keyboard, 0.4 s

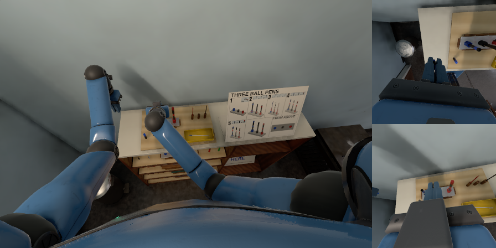R -130 622 484, -9 62 78, 99 -1 11, 3. L -355 659 496, 1 100 0, 99 -1 -11, 9. Base. Camera 859, 0 85 52, 100 0 0

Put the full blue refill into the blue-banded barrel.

R> a59 r4 w8 x3 L> x9
